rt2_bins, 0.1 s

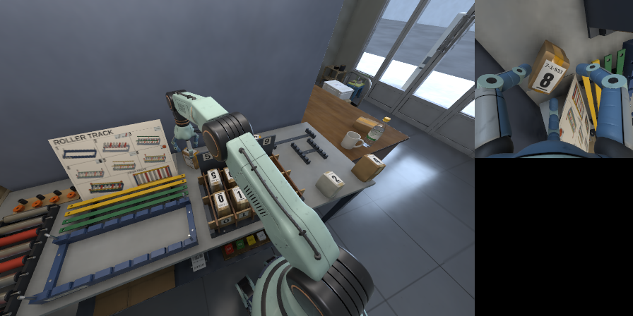R 647 96 975, -6 9 -99, -45 89 11, 79, tips 0 -48 147, 41 24 147, -41 24 147. Base. Head -30 47. Camera 41 170 1528, 58 -34 -74, -51 -86 0

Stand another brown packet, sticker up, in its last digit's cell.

0 128 128 123 128 128 128 112 128 128 128 128 128 128 128 128 128 128 128 128 128 128
